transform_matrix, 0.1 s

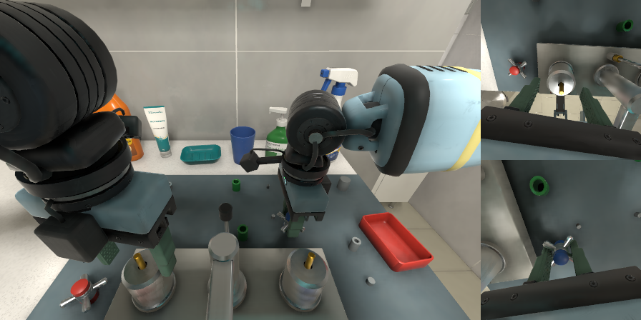R 464 -96 43, 0 0 -100, 100 4 0, 31. L 347 125 128, 1 0 -100, -17 -99 0, 68. Base. Camera 220 0 361, 82 0 -58, 0 -100 0
right matrix: -0.039 0.999 0.002 0.464 0.999 0.039 0.005 -0.096 0.005 0.002 -1.000 0.043; gripper: 0.031
left matrix: 0.985 -0.170 0.007 0.347 -0.170 -0.985 0.001 0.125 0.007 -0.002 -1.000 0.128; gripper: 0.068
base: 0.000 0.000 0.000

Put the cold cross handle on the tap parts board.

right matrix: 0.000 1.000 0.002 0.464 1.000 0.000 0.006 -0.095 0.006 0.002 -1.000 0.029; gripper: 0.022
left matrix: 0.985 -0.170 0.005 0.347 -0.170 -0.985 -0.001 0.125 0.006 0.000 -1.000 0.127
